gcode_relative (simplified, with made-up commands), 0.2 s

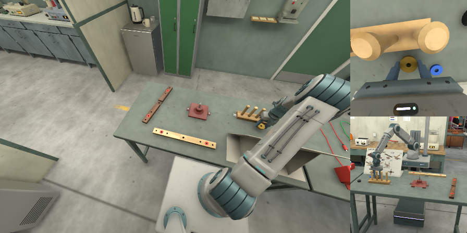R 548 -297 31, 0 1 -100, -3 -100 -1, 47. Base. Camera -6 169 728, 55 15 -82, 27 -96 0

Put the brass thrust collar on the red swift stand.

G91 G1 X2.0 Y16.0 Z26.7 A0.0 B0.0 C0.0 S37.3
